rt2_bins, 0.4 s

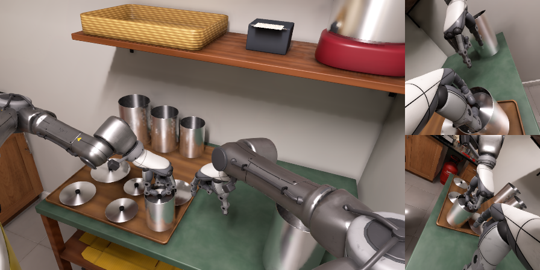R 569 65 159, 0 0 -100, -13 99 0, 63, tips 10 -3 134, 16 105 135, 7 47 80, -11 43 72. L 503 207 120, 0 -6 -100, -82 57 -3, 1, tips 18 -38 123, 19 -62 124, 7 -49 68, -11 -46 60. Base. Camera 153 -344 733, 58 62 -52, 75 -66 5

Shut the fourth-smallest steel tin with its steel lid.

0 128 128 128 128 128 128 101 128 128 128 128 128 128 128 128 128 128 128 128 128 128 128 128 128 128 242 128 133 129 127 123 129 128 129 129 128 128 128 128 128 128
